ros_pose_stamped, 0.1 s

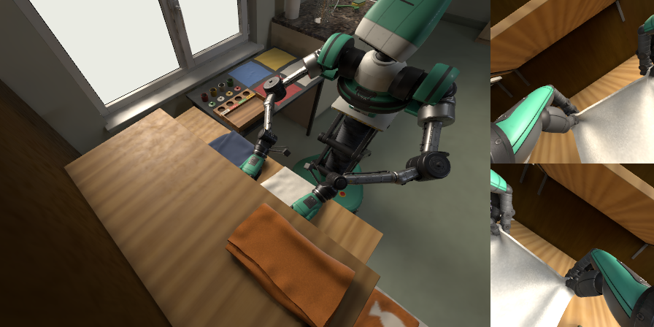R 731 -119 152, 44 18 -88, 88 10 46, 0, tips 15 42 124, 22 52 126, 5 49 125, -12 47 122, -28 49 109. L 735 72 157, 45 -18 -88, -88 10 -47, 0, tips 14 -41 125, 22 -53 126, 6 -51 125, -13 -47 122, -28 -49 109. Base. Camera 1035 202 949, -39 -43 -81, -69 73 -6
right_pose: {position: {x: 0.7306, y: -0.1194, z: 0.1517}, orientation: {x: 0.635, y: 0.734, z: 0.216, w: 0.110}}
right_gripper: {position: 0.0000}
right_thumb: {thumb_x: 0.0151, thumb_y: 0.0421, thumb_z: 0.1240}
right_index: {index_x: 0.0219, index_y: 0.0522, index_z: 0.1262}
right_middle: {middle_x: 0.0047, middle_y: 0.0489, middle_z: 0.1251}
right_ring: {ring_x: -0.0123, ring_y: 0.0470, ring_z: 0.1218}
right_little: {little_x: -0.0276, little_y: 0.0490, little_z: 0.1092}
left_pose: {position: {x: 0.7352, y: 0.0717, z: 0.1566}, orientation: {x: -0.634, y: 0.732, z: -0.221, w: 0.114}}
left_gripper: {position: 0.0000}
left_thumb: {thumb_x: 0.0145, thumb_y: -0.0408, thumb_z: 0.1247}
left_index: {index_x: 0.0224, index_y: -0.0526, index_z: 0.1264}
left_middle: {middle_x: 0.0064, middle_y: -0.0509, middle_z: 0.1252}
left_ring: {ring_x: -0.0130, ring_y: -0.0472, ring_z: 0.1218}
left_little: {little_x: -0.0276, little_y: -0.0489, little_z: 0.1094}
base: {forward: 0.0000, left: 0.0000, turn_left: 0.000}

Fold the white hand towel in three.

right_pose: {position: {x: 0.7476, y: -0.1198, z: 0.1382}, orientation: {x: 0.634, y: 0.733, z: 0.221, w: 0.113}}
right_thumb: {thumb_x: 0.0219, thumb_y: 0.0851, thumb_z: 0.0962}
right_index: {index_x: 0.0183, index_y: 0.0248, index_z: 0.1120}
right_middle: {middle_x: 0.0050, middle_y: 0.0366, middle_z: 0.1179}
right_ring: {ring_x: -0.0122, ring_y: 0.0475, ring_z: 0.1218}
right_little: {little_x: -0.0275, little_y: 0.0490, little_z: 0.1092}
left_pose: {position: {x: 0.7523, y: 0.0713, z: 0.1442}, orientation: {x: -0.633, y: 0.731, z: -0.226, w: 0.120}}
left_thumb: {thumb_x: 0.0215, thumb_y: -0.0862, thumb_z: 0.0956}
left_index: {index_x: 0.0179, index_y: -0.0244, index_z: 0.1120}
left_middle: {middle_x: 0.0049, middle_y: -0.0382, middle_z: 0.1180}
left_ring: {ring_x: -0.0130, ring_y: -0.0474, ring_z: 0.1217}
left_little: {little_x: -0.0277, little_y: -0.0492, little_z: 0.1094}
